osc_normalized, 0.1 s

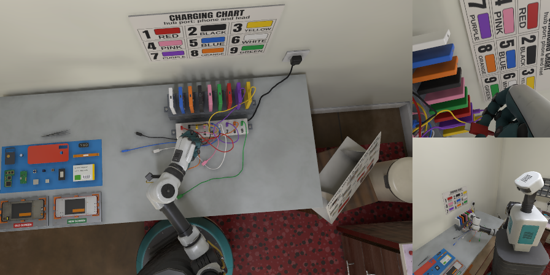R 420 -416 1019, -7 -75 -66, 81 -43 40, 0, tips 18 36 105, 19 58 108, 7 45 62, -10 43 56, -22 42 51. Base. Camera 262 -350 2091, 14 -9 -99, -56 -83 -1

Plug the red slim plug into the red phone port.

[0.050, -0.106, 0.020, -0.062, 0.009, -0.033, 1.00, 0.000, 0.000, 0.000, 0.000, 0.000, 0.000, 0.000, 0.000, 0.000, 0.000, 0.000, 0.000, 0.000, 0.000, 0.000, 0.000, 0.000, 0.000]
